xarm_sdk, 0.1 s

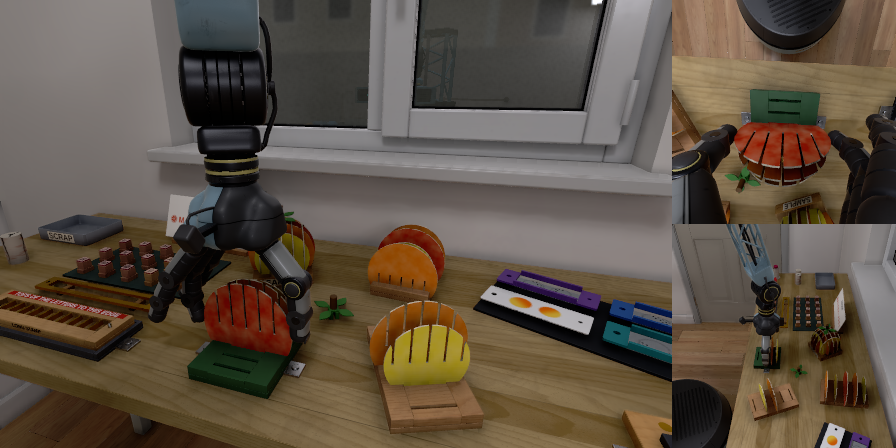R 509 -224 68, -4 0 -100, 40 92 -1, 123, tips 0 -76 176, 30 110 168, 0 71 178, -30 112 167. Camera 87 -297 344, 93 -10 -34, -11 -99 0
arm.set_servo_cartesian([509.2, -224.2, 68.1, -179.2, -2.2, 156.4])
arm.set_gripper_position(689)
arm.move_thumb(0.0, -75.7, 176.1)
arm.move_index(30.3, 110.2, 167.7)
arm.move_middle(0.0, 71.0, 178.1)
arm.move_ring(-30.3, 112.1, 167.3)

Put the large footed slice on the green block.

arm.set_servo_cartesian([508.8, -223.4, 66.8, -179.2, -2.2, 156.4])
arm.set_gripper_position(606)
arm.move_thumb(0.0, -72.7, 176.5)
arm.move_index(30.3, 110.0, 167.8)
arm.move_middle(0.0, 66.7, 178.9)
arm.move_ring(-30.3, 116.7, 163.5)
